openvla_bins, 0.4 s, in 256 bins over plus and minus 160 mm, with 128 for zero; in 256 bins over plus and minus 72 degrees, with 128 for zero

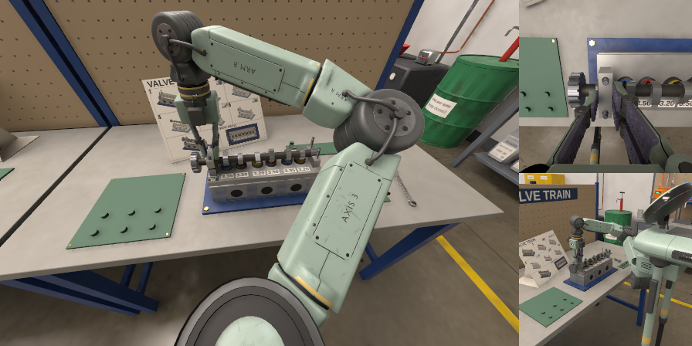R -136 -63 476, 0 71 70, 99 -9 9, 19. Base. Head -7 45. Camera 459, 0 -71 -70

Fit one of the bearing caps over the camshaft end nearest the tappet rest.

128 129 130 128 128 128 31 128 128 128 128 128
